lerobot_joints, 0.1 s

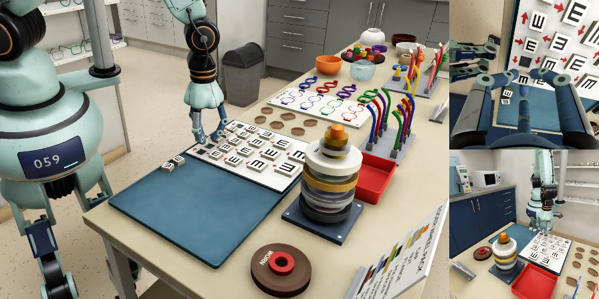R joints -52 31 119 -15 26 61, 242 334 53, 0 -1 -100, 100 7 0, 21, tips 0 -18 146, 17 10 146, -16 9 146. Torso joints 275. Base. Camera 905 -59 485, -70 48 -52, 57 82 -2
{"j1.pos": -51.5, "j2.pos": 30.9, "j3.pos": 119.1, "j4.pos": -15.0, "j5.pos": 26.4, "j6.pos": 60.9, "grip.pos": 15, "thumb_x.pos": 0.0, "thumb_y.pos": -18.4, "thumb_z.pos": 146.3, "index_x.pos": 16.8, "index_y.pos": 10.0, "index_z.pos": 146.3, "middle_x.pos": -15.9, "middle_y.pos": 9.1, "middle_z.pos": 145.9, "t1.pos": 274.6, "forward.pos": 0.0, "left.pos": 0.0, "turn_left.pos": 0.0}

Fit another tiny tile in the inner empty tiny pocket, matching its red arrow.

{"j1.pos": -53.0, "j2.pos": 32.6, "j3.pos": 117.8, "j4.pos": -14.5, "j5.pos": 25.9, "j6.pos": 63.1, "grip.pos": 5, "thumb_x.pos": 0.0, "thumb_y.pos": -10.6, "thumb_z.pos": 143.2, "index_x.pos": 5.8, "index_y.pos": 3.3, "index_z.pos": 141.2, "middle_x.pos": -6.0, "middle_y.pos": 3.7, "middle_z.pos": 141.1, "t1.pos": 274.6, "forward.pos": -0.1, "left.pos": -0.2, "turn_left.pos": 0.0}
